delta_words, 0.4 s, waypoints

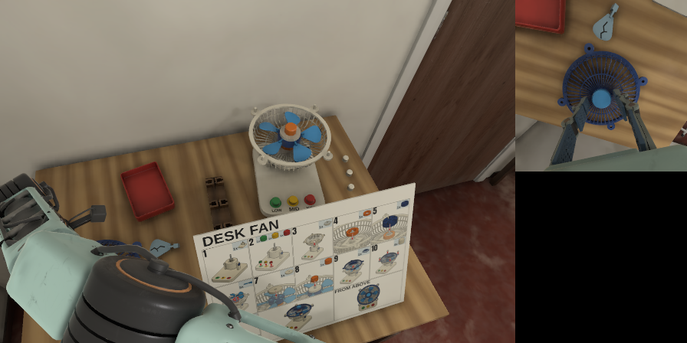R -323 738 261, 1 100 0, 78 -1 -62, 56. Base. Camera 807, 4 81 58, 100 -4 0

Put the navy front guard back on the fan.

R down 2 tipaway 0 close 40 B500500500
